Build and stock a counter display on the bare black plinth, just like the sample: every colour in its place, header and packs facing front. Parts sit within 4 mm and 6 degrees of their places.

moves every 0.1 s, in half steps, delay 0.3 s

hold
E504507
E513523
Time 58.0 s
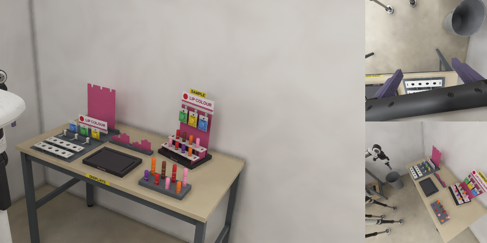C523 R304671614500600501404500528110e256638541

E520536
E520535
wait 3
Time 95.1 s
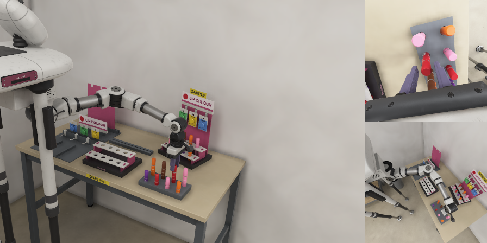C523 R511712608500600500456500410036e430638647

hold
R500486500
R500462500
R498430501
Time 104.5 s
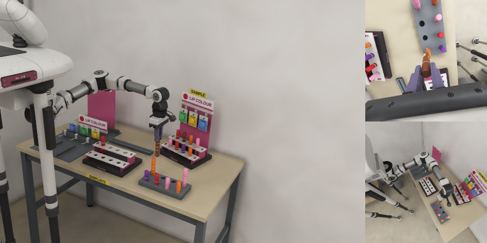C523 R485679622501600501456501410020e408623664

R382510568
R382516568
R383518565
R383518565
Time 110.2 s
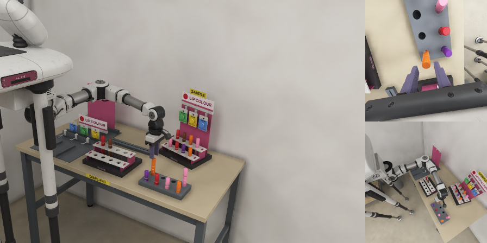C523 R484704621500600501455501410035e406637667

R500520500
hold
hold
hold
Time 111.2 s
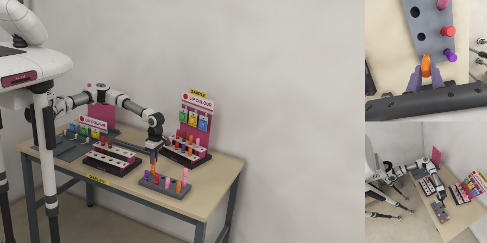C523 R484712621501600500455501411020e406642667

R446438531
R420442546
R404450559
R400456563
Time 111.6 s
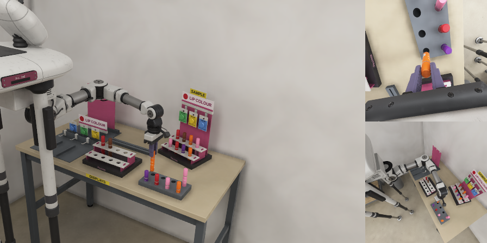C523 R482703622501600500455501410020e403637669

R398462564
R396466565
R397470567e378500511
R401478562e381504503
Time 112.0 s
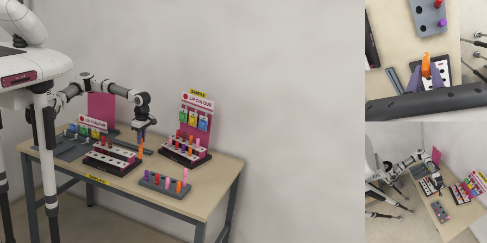C523 R463690634502600500455501411020e382630676

R417494552
R437512540
R464530522
R485538510
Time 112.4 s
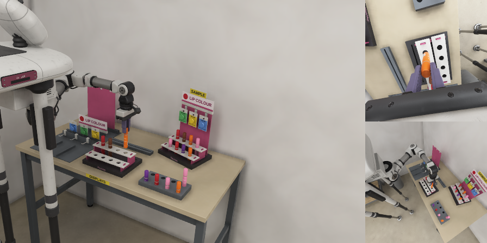C523 R442684647501600500455501411020e356629679

R496528502
hold
hold
hold
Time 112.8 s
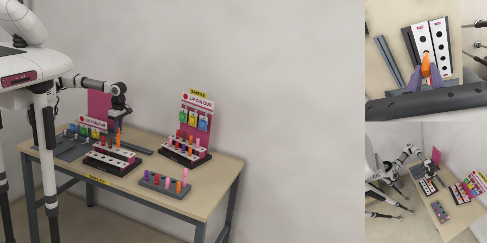C523 R433689653501600500455501411020e346632678

R500506500
R500512500
R499516498
R500520500
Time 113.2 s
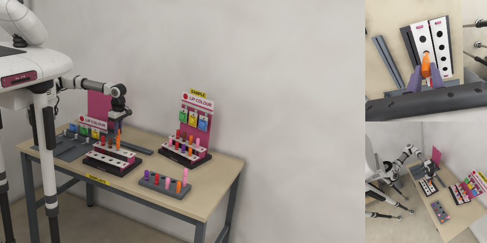C523 R433690653501600501455501411020e345633678

R500534500
R500548500
R500556500
R500554500
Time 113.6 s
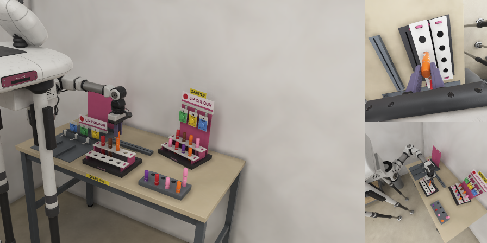C523 R433694653501600501455501411020e345634678

R500542500
R500526500
R500512500
hold
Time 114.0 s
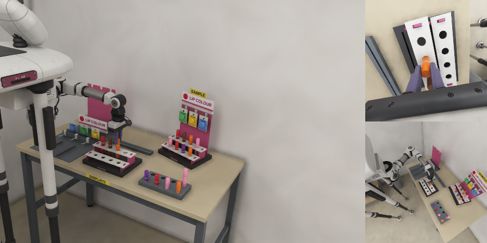C523 R433706653500600500455501411020e346639679

hold
R500500500498500501512
hold
hold
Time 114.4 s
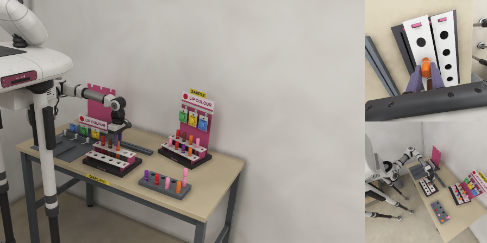C523 R433708653501600501455501411020e346641679

hold
hold
hold
R500488500
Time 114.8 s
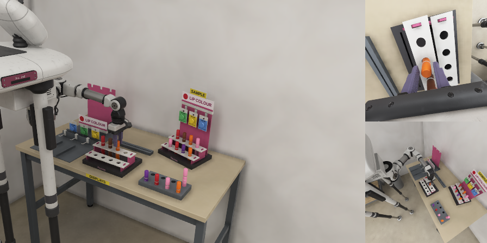C523 R433708653500600500455500411032e346641679

R500466500
R505448497
R517446489
R540456478
R570470461e589492505
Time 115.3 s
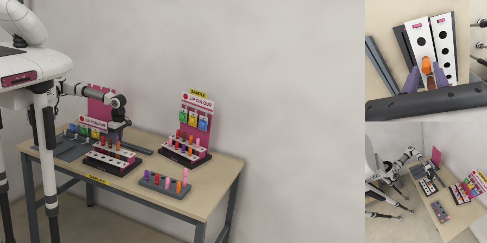C523 R433703653500600500455500410032e346639679

R594482447500500500503
R606490439
R609492437
R612494438
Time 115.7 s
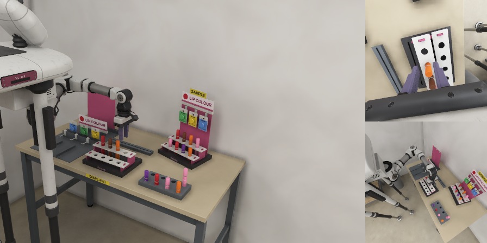C523 R441695648500600500455500410032e356635679

R612498438
R612500438502500499500
R612502438
R612502438
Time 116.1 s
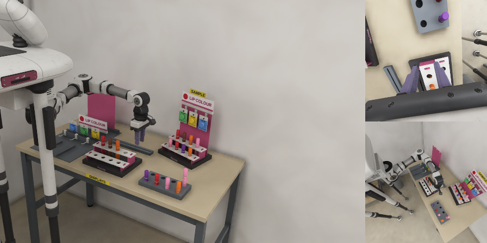C523 R467693634500600500456500410035e383634676

R612504438
R612504438
R612506438
R612508438
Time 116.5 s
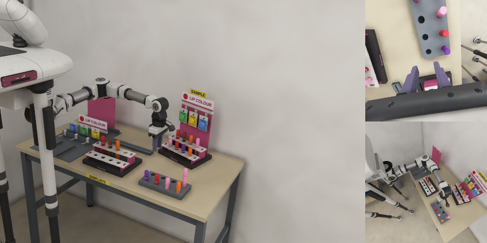C523 R490693621500600500456500410035e408634666

R604516444
R588528452
R562538467
R532544484
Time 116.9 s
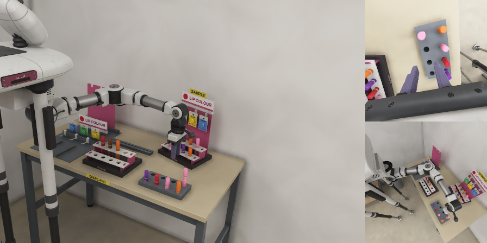C523 R513695607500600500456500410035e429635648

R513538498
hold
R501504502
hold
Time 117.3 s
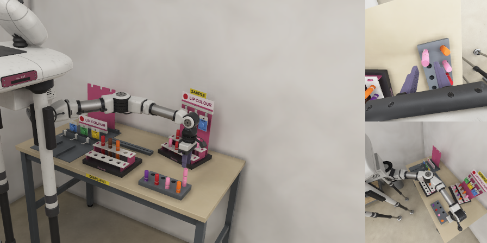C523 R524701601500600500456500410035e439640633

hold
R500520500
R500538500
R498544501
R498534501500500500465
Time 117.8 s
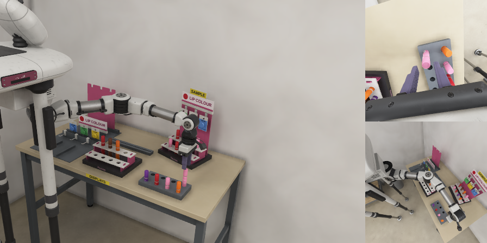C523 R524704601500600500456500410035e439641633

R500518500
hold
R500500500
hold
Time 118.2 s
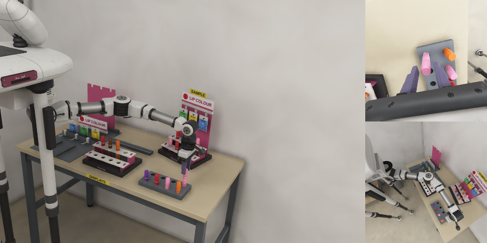C523 R524711601500600500456500410035e439645633

hold
R500496500
R500476500
R498454501
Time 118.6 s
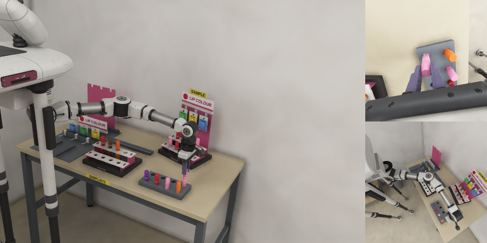C523 R524712601500600500456500410020e439645633

R488440508
R471440519
R442446536
R414454552e430478593
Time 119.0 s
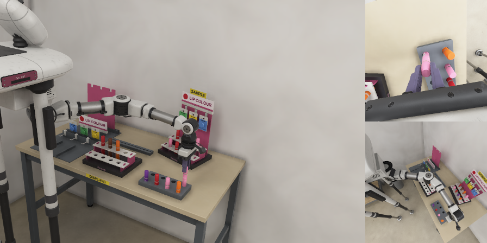C523 R524708601500600500456500410020e439643633

R397462562
R391466563
R389470564
R389472564
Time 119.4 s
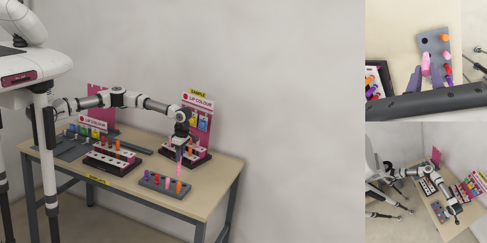C523 R513696608501600501456501410020e430637646

R388474567
R387476565
R387478565
R389480564
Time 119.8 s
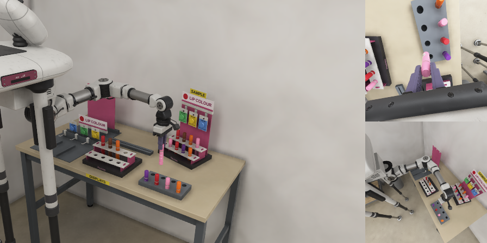C523 R490690621501600501456501410020e410632664

R387482565
R390488561
R403502552e392514516
R423516543e411518509
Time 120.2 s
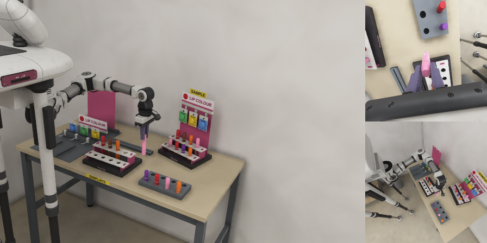C523 R467685635501600501456501410020e385629675

R453532528e446522504
R479536512
R496528502
R500510500
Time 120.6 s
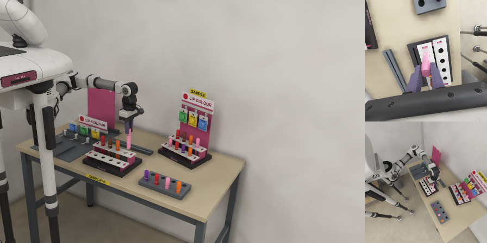C523 R448684645501600501456501410020e362631679

hold
hold
hold
R500506500
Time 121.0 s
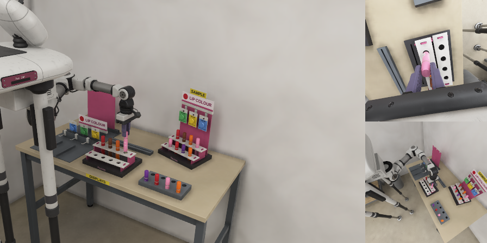C523 R444690647500600500456500410020e359634679

R500510500
R502516499
R502520499
R500534500
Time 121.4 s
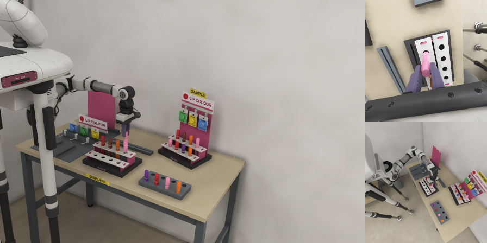C523 R444691647500600500456500410020e359634679

R498548501
R500556500
R500554500
R499542498
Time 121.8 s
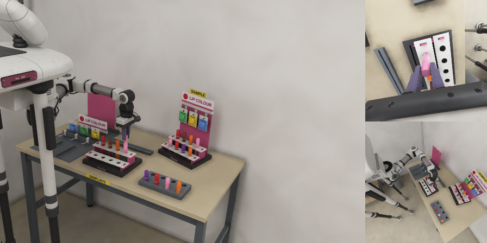C523 R444697647500600500456500410020e359636679

R500526500
R500510500
hold
R500502500
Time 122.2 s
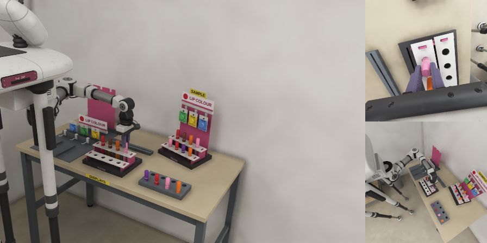C523 R444707647500600500456500410020e360641680

R500502500498500501500
hold
hold
R500502500500500500512
hold
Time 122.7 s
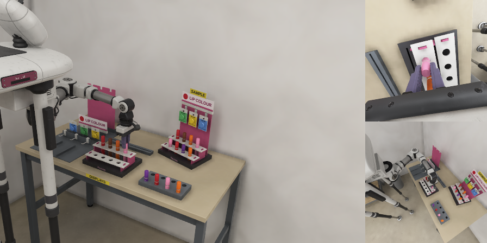C523 R444707647500600501456501410020e360642680

hold
hold
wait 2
R500496500
R500476500
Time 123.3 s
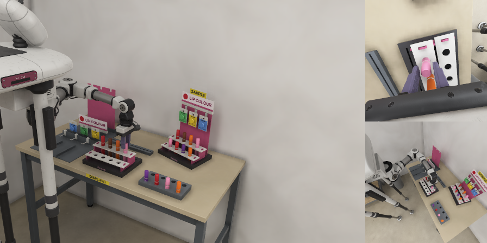C523 R444708647500600500456500410032e360642680

R502454499
R509446491
R522454478
R549472455
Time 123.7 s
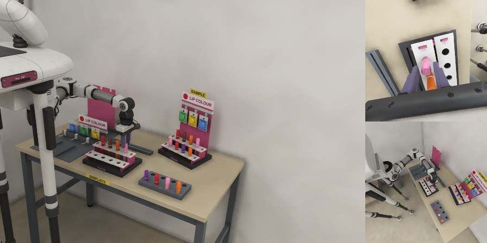C523 R444704647500600500456500410032e360641680

R573488435500500500503
R588502421
R594510415e626508471
R597512412e626514462
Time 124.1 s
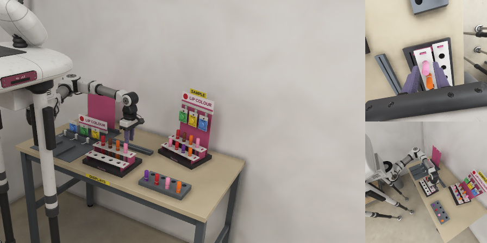C523 R451696641500600500456500410032e366636679

R597514412499500498504
R597518412
R596520415502500499500
R596522415
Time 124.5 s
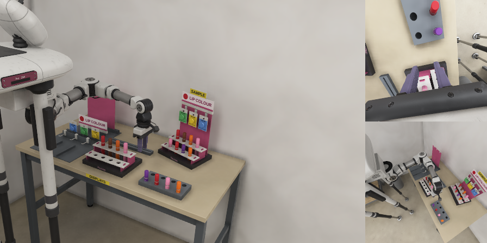C523 R471698623500600500456500410036e392637674

R594526415
R584536423
R569544437
R543548461
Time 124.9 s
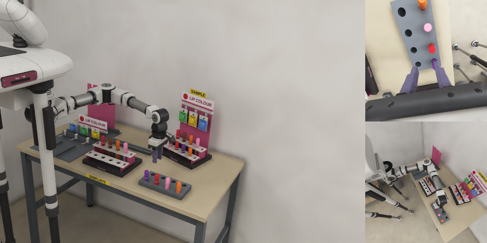C523 R491702605500600501456500410036e416639660

R519548484
R506530499
R501512502
hold
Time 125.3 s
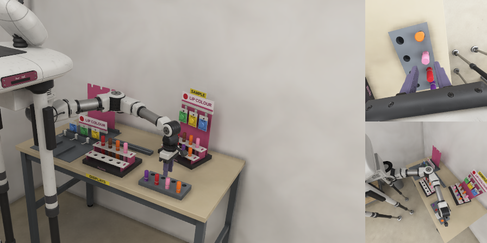C523 R503711593500600501456500410036e430644647

hold
R500520500499500498500
R500540500
R498544501
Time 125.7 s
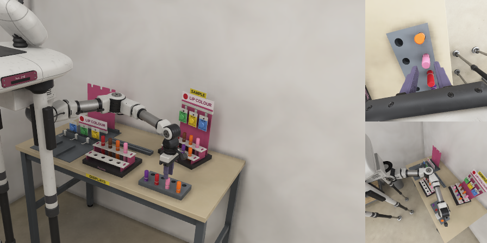C523 R503714593500600500456501410036e431646646

R500534500500500500464
R500520500
hold
hold
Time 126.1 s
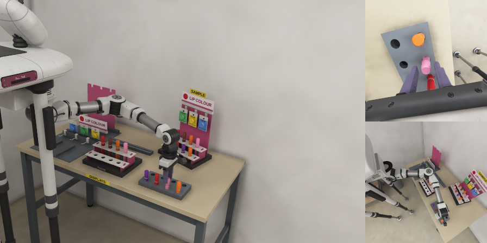C523 R503721593501600500456500410036e430649646

hold
hold
R500496500
R500476500
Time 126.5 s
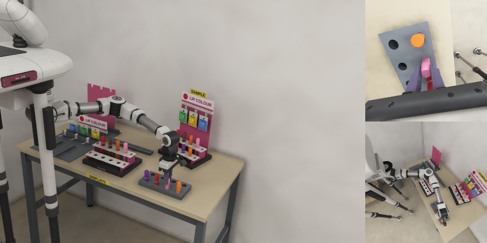C523 R503723593501600500456501410020e431650646

R498452501
R492426506
R477412512
R451412527e460462545
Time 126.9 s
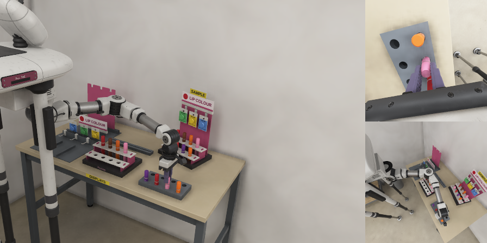C523 R503719593501600500456501410020e430649646

R424426540e439470561
R406448553e421470570
R395468559e408480572
R390480561
